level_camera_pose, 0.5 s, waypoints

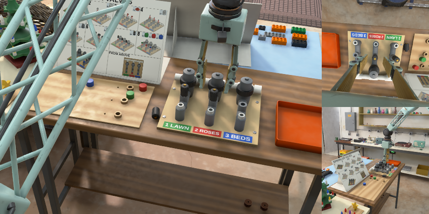R 188 729 1018, 0 100 0, -96 0 30, 64. Base. Camera 1662, 2 63 77, 100 -3 0
R547682504500600500404500530064 B500500500

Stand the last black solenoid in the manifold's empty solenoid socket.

R525677503500600500409500459064
